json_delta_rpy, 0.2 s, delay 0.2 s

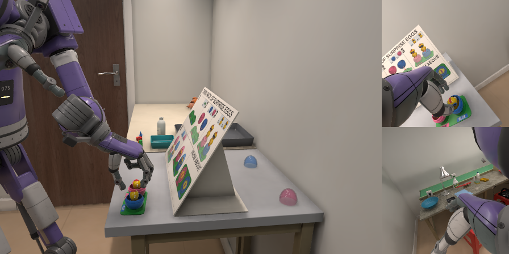R 427 -242 329, 74 -9 -67, -13 -99 0, 96, tips 15 -12 123, 21 106 124, 4 106 125, -13 107 122. L 462 -5 73, 8 10 -99, -86 -49 -12, 36, tips 15 -21 124, 23 -72 125, 6 -72 126, -10 -40 66. Base. Camera 837 -568 408, -35 90 -27, 93 37 1

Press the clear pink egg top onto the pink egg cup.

{"left": {"position": {"x": 17.8, "y": 10.9, "z": 38.3}, "rotation": {"roll": 1.2, "pitch": 1.3, "yaw": -7.4}, "grip": 0.55, "thumb": {"thumb_x": -0.1, "thumb_y": 9.2, "thumb_z": 0.0}, "index": {"index_x": 0.0, "index_y": -8.2, "index_z": 0.0}, "middle": {"middle_x": 0.0, "middle_y": -9.2, "middle_z": 0.0}}}
